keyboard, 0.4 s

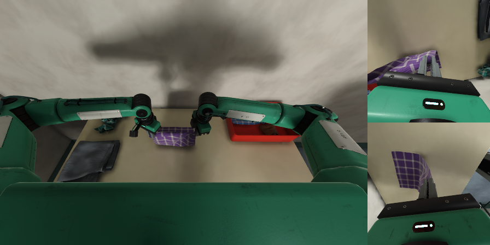R 67 552 323, -12 99 -3, 27 1 -96, 2. L -165 560 317, -2 100 -5, -87 0 49, 10. Base. Head 0 54. Camera 816, 0 82 58, 100 0 0

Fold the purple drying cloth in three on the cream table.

R> f39 s42 q4 x2 L> f40 s42 x5
